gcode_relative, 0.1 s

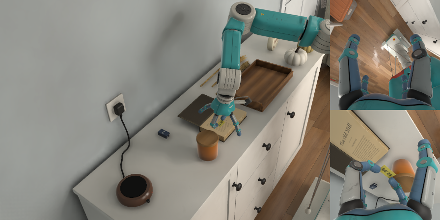R 433 -489 102, 0 -17 -99, 100 -1 0, 29, tips 0 -22 111, 85 0 117, 0 20 111, -85 0 117. L 415 -57 352, 0 0 -100, 0 -100 0, 126, tips 0 73 123, 73 0 123, 0 -73 123, -73 0 123. Camera 1233 -4 934, -57 -53 -63, -62 78 -9

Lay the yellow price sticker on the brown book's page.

T1 G91 G1 X-18.8 Y-6.1 Z-9.8 A0.0 B0.0 C0.0 S13.9
